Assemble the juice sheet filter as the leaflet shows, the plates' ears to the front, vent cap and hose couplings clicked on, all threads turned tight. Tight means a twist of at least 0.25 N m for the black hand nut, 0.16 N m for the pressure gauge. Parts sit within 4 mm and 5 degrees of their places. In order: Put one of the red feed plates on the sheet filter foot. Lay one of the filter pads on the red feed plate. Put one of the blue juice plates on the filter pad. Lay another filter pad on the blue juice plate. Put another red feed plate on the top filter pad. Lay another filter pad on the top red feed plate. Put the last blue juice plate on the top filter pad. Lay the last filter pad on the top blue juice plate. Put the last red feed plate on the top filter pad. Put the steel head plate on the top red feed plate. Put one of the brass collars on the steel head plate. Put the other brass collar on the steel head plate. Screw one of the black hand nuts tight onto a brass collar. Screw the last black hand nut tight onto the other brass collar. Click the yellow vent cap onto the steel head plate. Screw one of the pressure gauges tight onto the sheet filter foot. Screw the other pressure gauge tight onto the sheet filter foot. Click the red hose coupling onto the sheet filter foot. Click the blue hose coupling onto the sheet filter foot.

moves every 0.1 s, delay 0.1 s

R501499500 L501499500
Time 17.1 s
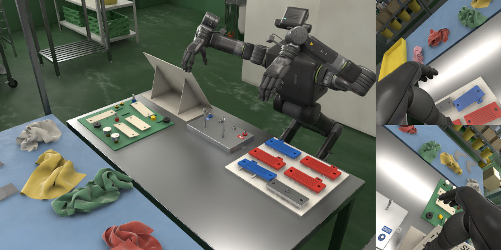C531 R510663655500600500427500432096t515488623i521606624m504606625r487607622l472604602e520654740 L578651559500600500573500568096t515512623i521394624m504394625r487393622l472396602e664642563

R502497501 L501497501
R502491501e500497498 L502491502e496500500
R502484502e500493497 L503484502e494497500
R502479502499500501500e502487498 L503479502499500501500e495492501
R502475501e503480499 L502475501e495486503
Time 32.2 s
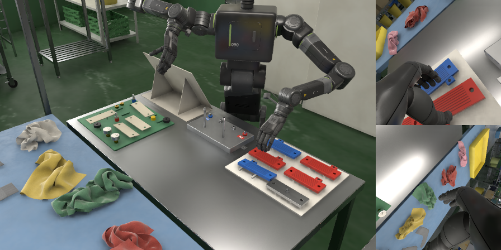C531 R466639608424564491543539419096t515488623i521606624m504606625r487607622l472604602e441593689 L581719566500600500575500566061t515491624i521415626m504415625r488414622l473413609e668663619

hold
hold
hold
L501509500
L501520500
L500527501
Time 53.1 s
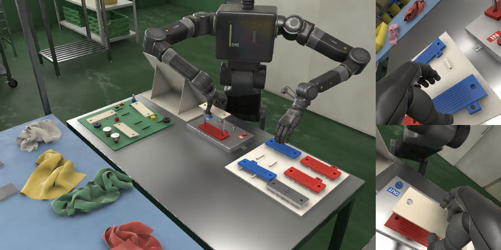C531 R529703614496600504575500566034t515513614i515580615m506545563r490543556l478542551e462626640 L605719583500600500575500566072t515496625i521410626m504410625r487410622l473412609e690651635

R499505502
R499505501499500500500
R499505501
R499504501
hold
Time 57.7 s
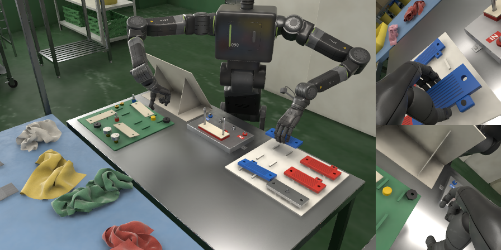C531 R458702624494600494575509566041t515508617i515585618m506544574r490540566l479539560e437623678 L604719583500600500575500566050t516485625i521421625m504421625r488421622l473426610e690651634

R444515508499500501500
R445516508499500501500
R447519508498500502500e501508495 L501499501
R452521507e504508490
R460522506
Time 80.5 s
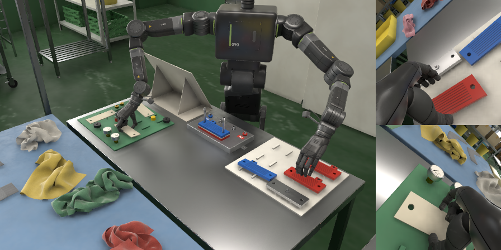C531 R421736628494600493424490436032t514513613i516576615m506544570r491540562l479540555e434633701 L614719529500600500575500566071t515496624i521410626m504410625r487409622l473410609e663658612

R498502500t502514498i501490497m500500497r500500497l500500498
Rt501516497m500500497l500500498
Ri501490496m500500497r499500497l500500498
Rm500500497l500501498
Rm500500497r500501498
Rt502516497m500501498l500501499
hold
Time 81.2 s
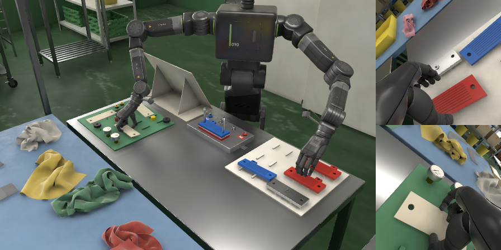C531 R421736628494600493424490436032t515513612i515576614m507544563r490541557l479541552e434633701 L614719528500600500575500566071t515496624i521410626m504410625r487409622l473410609e663658612

Ri502490497m500501499r499501499l500501499
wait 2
R499499500t501516497r500501499
R499498500
R499497499
R500495500
R501494501
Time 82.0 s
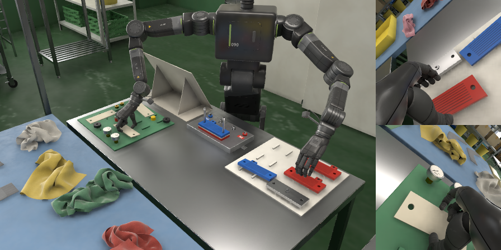C531 R420736628493599492424490436031t514514612i516576613m506545563r490542556l478542551e434633701 L614719528500600500575500566071t515496624i521410626m504410625r487409622l473410609e663658612

R500493501
R500490500502500499500
R500485500503500498500
R500479500504500496500t501513497i501488496
R500474499505500494500
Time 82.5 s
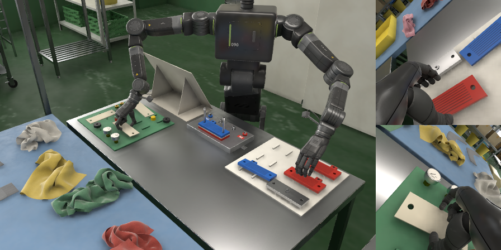C531 R420731628495600495423493436031t515515612i516577614m506545563r490542556l478542551e434630705 L614719528500600500575500566071t515496624i521410626m504410625r487409622l473410609e663658612

R500473499504499496500
R501478501502499498500
R501487501
hold
hold
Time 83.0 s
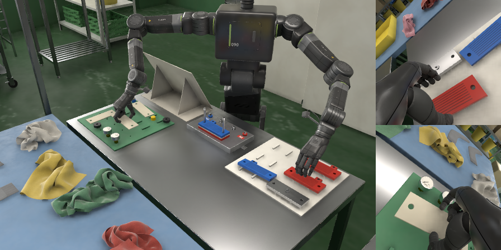C531 R420721628500600500424500435031t515515612i515577614m506545563r490542556l478542551e434628709 L614719528500600500575500566071t515496624i521410626m504410625r487409622l473410609e663658612

R501499501
hold
R507493497t501511498i502490497
R517483490t500509498i501492497
R530479481t500508498i501493498
R542483474t500507498
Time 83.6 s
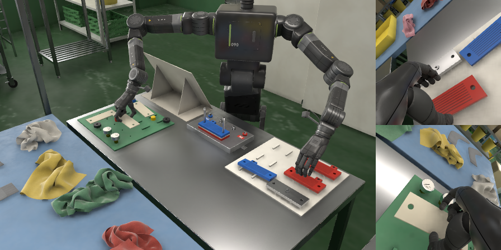C531 R424717625500600500424500435031t514515612i516577613m506545563r490542556l478542551e434628708 L614719528500600500575500566071t515496624i521410626m504410625r487409622l473410609e663658612

R549488471499501500500i501494498e498499466
R551488471e500498461
R550485473499500499500t500506499e502499463
R552482476e504500463
R552479479e506497461
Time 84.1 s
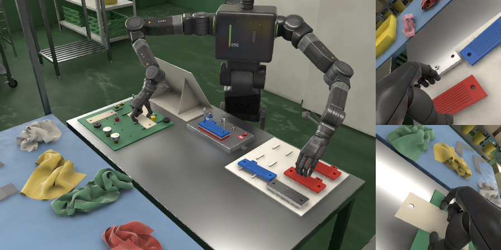C531 R452710610501600498423500436031t514515611i516578613m506545563r490542556l478542551e435628690 L614719528500600500575500566071t515496624i521410626m504410625r487409622l473410609e663658612

R551477480499500500500e508496460
R551476482e509494461
R550474483499500499500i500495499e514493458
R551473485
R551474487
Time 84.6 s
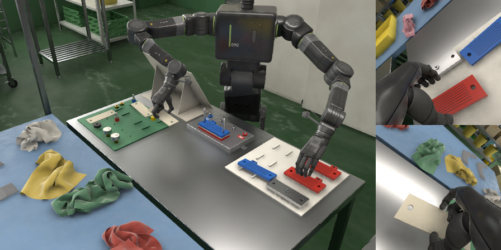C531 R475698601502600497423499436031t514515611i516578613m506545563r490542556l478542551e440624669 L614719528500600500575500566071t515496624i521410626m504410625r487409622l473410609e664658613

R553475490499500499500
R555478494e526493457
R556484502e529493457
R556490510
R553499519499501499500
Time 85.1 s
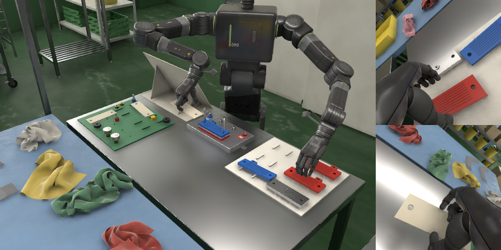C531 R503688598502600496423499436031t514515611i515578613m506545563r490542556l478542551e454622647 L614719528500600500575500566071t515496624i521410626m504410625r487409622l473410609e664658613

R549507528
R543515531e533516471
R537522529
R527525522
R517526515
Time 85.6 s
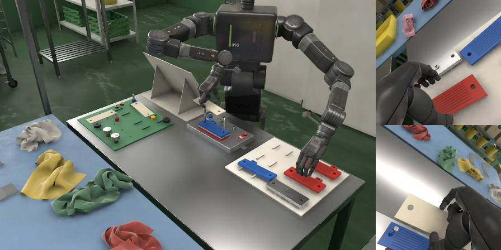C531 R526695611503600495423499437031t514515611i515578613m506545563r490542556l478542551e470631634 L614719528500600500575500566071t515496624i521410626m504410625r487409622l473410609e664658613

R507519508
R502510504
hold
hold
hold
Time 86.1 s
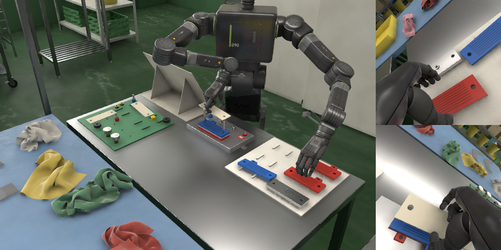C531 R530702614503600495423499437031t514515611i515578613m506545563r490542556l478542551e472635633 L614719528500600500575500566071t515496624i521410626m504410625r487409622l473410609e664658613

hold
R499499501499500500500
R498499501
hold
R498499501
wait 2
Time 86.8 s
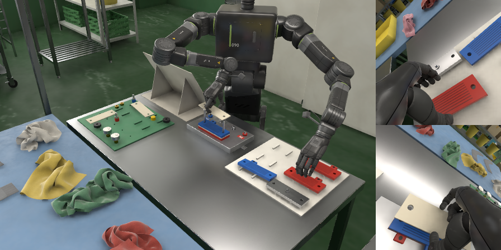C531 R529702613503600494423499437031t514515611i515578613m506545563r490542556l478542551e472635633 L614719528500600500575500566071t515496624i521410626m504410625r487409622l473410609e664658613

hold
R499500501499500499500
R499501502497500498500
R499501503495501497500
R499501503495501497500
R499502503496501498500
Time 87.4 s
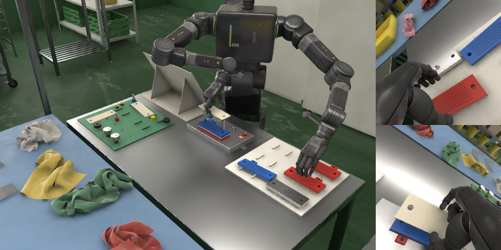C531 R529702614506599489422498438031t514515611i515578613m506545563r490542556l478542551e471637634 L614719528500600500575500566071t515496624i521410626m504410625r487409622l473410609e664658613

R499504502
R499505501
R500505501e501500499
R500504501
hold
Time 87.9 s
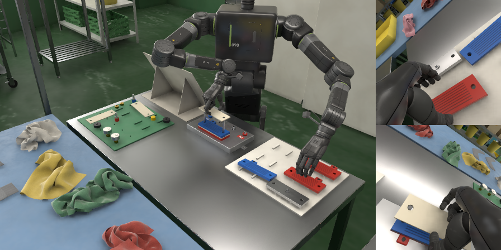C531 R529705614507599487422497438031t514515611i515578613m506545563r490542556l478542551e471638634 L614719528500600500575500566071t515496624i521410626m504410625r487409622l473410609e664658613

hold
hold
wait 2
R499508501501500501500
R499519501503500502500
R500527500505500504500
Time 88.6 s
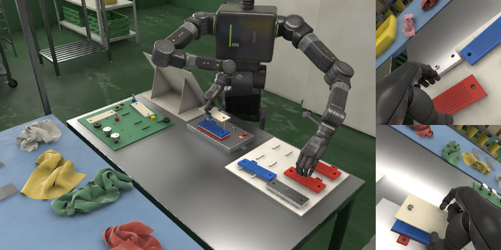C531 R529707614506599488422497438031t514515611i515578613m506545563r490542556l478542551e472640634 L614719528500600500575500566071t515496624i521410626m504410625r487409622l473410609e664658613

R500530500505500504500e512513496
R500529501504500503500
R500524501
R499518501
R500513501500500500500
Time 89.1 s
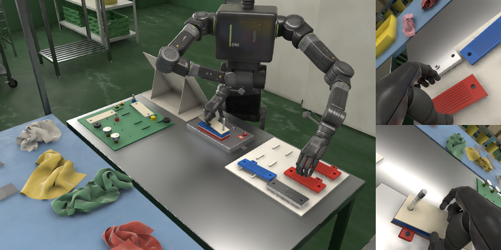C531 R529721614501600495422498438031t514515611i515578613m506545563r490542556l478542551e476647633 L614719528500600500575500566071t515496624i521410626m504410625r487409622l473410609e664658613

R499507501
hold
hold
Rt500504499i501496499 L499509501
Rt500501500i500499500 L498520501
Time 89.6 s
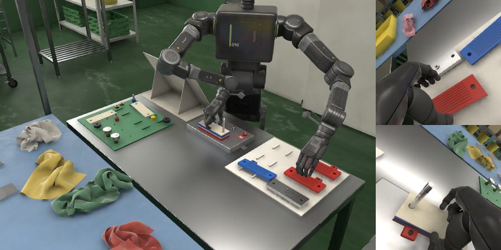C531 R529724614501600495422498438031t514515611i515578613m506545563r490542556l478542551e476648633 L614719528500600500575500566071t515496624i521410626m504410625r487409622l473410609e663658613

Rt500499501i500500501 L498526502
Rt500499502i500501502 L499524501
Rt500498503i500502504 L500520501
R500497501t500497505i500503505 L499514501t500497500i500502500m500503500r500502500l500502500
R500483501t499498504i500503505 L499507502t500491500i500508500m500508500r500508500l500507500
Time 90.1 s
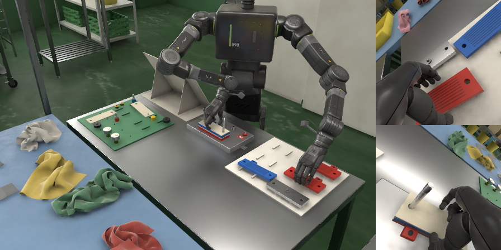C531 R529724614501600495422497438034t514514614i515580616m506545563r490542556l478542551e476648633 L614731528500600500575500566071t515496624i521410626m504410625r487409622l473410609e658664613

R500467501t500499503e496480496 Lt500488500i500511500m500512500r500512500l499510500
R499453501500498500500t501498502i500502500m500499504r500500503l500499503e493471496 Lt500489500i500511500m500512500r500512500
R499446501500496500500t501497501i499502499m500499506r500499504e491467498 L500498501t500490500i500512500m500512500r500512500l500509499
R499444501501491500500t501497500i500503499m500500506r500497504l501498506e489463501 Lt501493499i500503499m500501499r500501500l500501500
R499444500501486500500m500500506r500499505e489451503 Lt501474495i499509498m500503498r500502499
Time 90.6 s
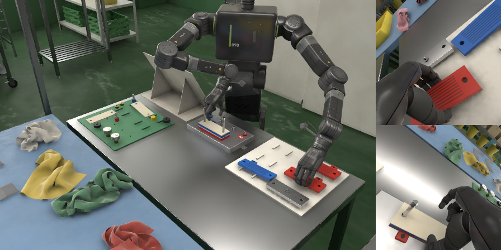C531 R529704614501600495424498435039t514510618i515584619m507544567r490542559l478541554e472634632 L614733528500600500575500566052t515489625i521422626m504423626r487423622l473425609e658664613

R498445494501484501500t501498500m500500505r500499505l500500503e487443507 Lt503457488i499516496m500506497r500504499
R497447487501484501500m500499504r500500504l500500502e483449513 Lt503456486i499522495m500511497
R494450480501484500500l500500502e480460520 Lt502456486i500526495m500515497r501506499l500501500
R490452476501484500500r500500502e476468525 Ll500503500
R481456475501484500500r500500501e471477531 Li500526494
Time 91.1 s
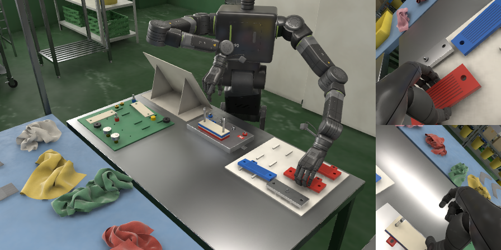C531 R528677607501600497446498416041t515508618i515585619m506543574r490540565l478539559e463610640 L614733528500600500575500566050t516485624i521420625m504421625r487421622l472423609e658664613

R471463480501484500500e465491538 L499498501t502456485
R461465491500484500500 L499491501
R456466502500484501500 L499484501
R456466510500483501500 L500476501
R457467513500484501500 L500471502
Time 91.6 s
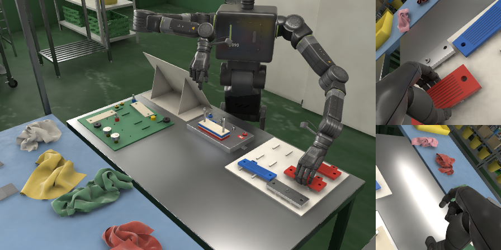C531 R511658601501600499471499404042t515508618i515585619m507543574r490540566l478539559e444607665 L614729528500600500575500566050t516485624i521421625m504421625r488421622l472425609e660662613

R460469513500485501500 L500472501
R464472511500487501500 L500478501
R470477509501490501500 L500487500
R477483508501494500500 Lt501456485
R487490505
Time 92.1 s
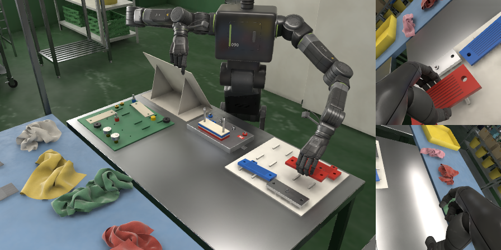C531 R492645607500600500494500400042t515508618i515585619m507543574r490540566l478539559e437610686 L614719528500600500575500566050t516485624i521421625m504421625r488421622l472425609e663659613

R496495503
hold
hold
hold
hold
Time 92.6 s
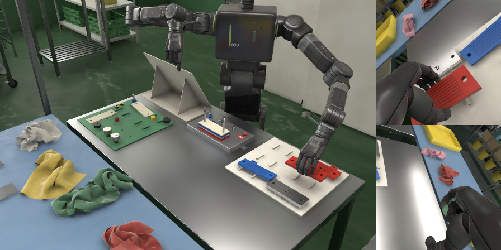C531 R490643607501600500495500400042t515508618i515585619m507543574r490540566l478539559e436610687 L614719528500600500575500566050t515485624i521421625m504421625r488421622l472425609e663659613

L500498501
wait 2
L496485511e512492503
L490473522e522487508
R501499502 L484470535500501500500
L479475545
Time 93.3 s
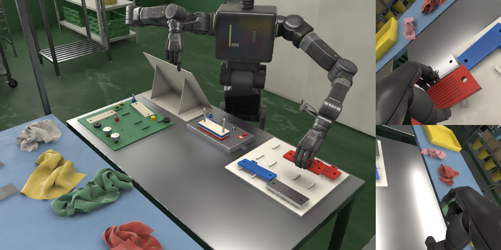C531 R490643607501600500495500400042t515508618i515585619m507543574r490540566l478539559e436610687 L610711536500600500576500566050t515485624i521421625m504421625r488421622l472425609e670655616

L474478549
L471480548
L467483547
L465483545
L462484542501501500500
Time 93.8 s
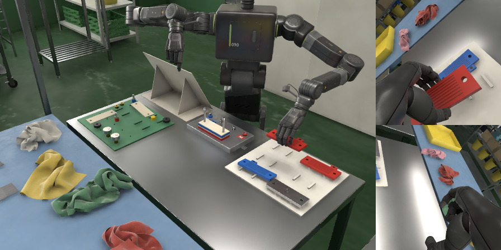C531 R490643607501600500495500400042t515508618i515585619m507543574r490540566l478539559e436610687 L595701560500600500576500565050t515485624i521421625m504421625r488421622l472425609e677653620

L459484541t501456485i499525495
L458486539
L457487538e477507485
Re500497502 L456488538e472507483
L456489538
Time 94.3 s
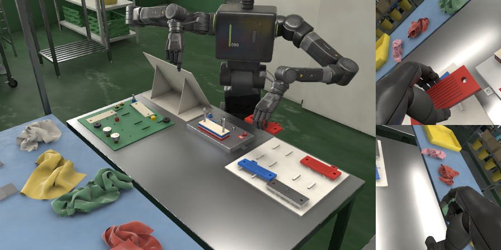C531 R490643607501600500495500400042t515508618i515585619m507543574r490540566l478539559e436610687 L573695580500600501576499565050t514485624i521421626m504421626r487421622l472425609e667657614

L455490538500501500500
L455492538
L456494537501501500500
L455495537
L455497536
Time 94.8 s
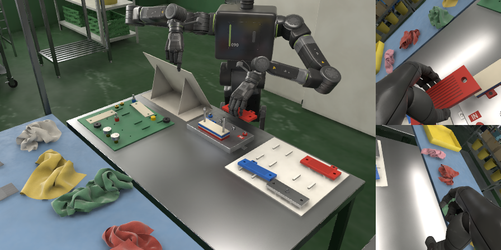C531 R490643607501600500495500400042t515508618i515585619m507543574r490540566l478539559e436610687 L549692599500600501577499564050t514485624i521421626m504421626r487421622l472425609e644663607

L455500536
L459505533e451508499
L464510530
L476516521
L486519513
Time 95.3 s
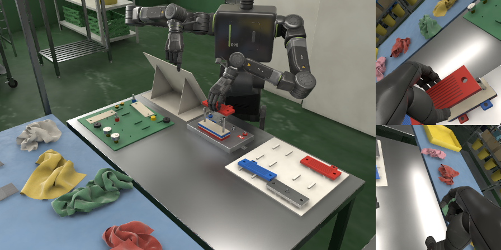C531 R490643608501600500495500400042t515508618i515585619m507543574r490540566l478539559e436610687 L529697615501600501577499564050t514485624i521421626m504421626r487421622l472425609e622669607

L495513505
L500504502
hold
hold
hold
L501500501
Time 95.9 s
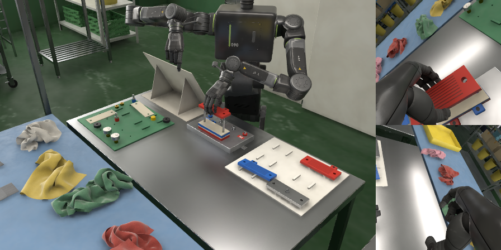C531 R490643607501600500495500400042t515508618i515585619m507543574r490540566l478539559e436609687 L528699616500600501577499564050t514485624i521421626m504421626r487421622l472425609e621671609

L501502500500499501500
L501503500
L501504500
L501504501499499500500
L501504501
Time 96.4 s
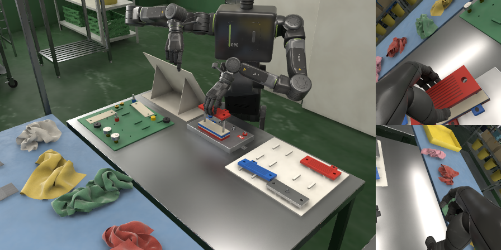C531 R490643607501600500495500400042t515508618i515585619m507543574r490540566l478539559e436609687 L528702615500600501576500565050t514485624i521421626m504421626r487421622l472425609e621672610

L501504501500500500500
L501504500
L502503500
hold
hold
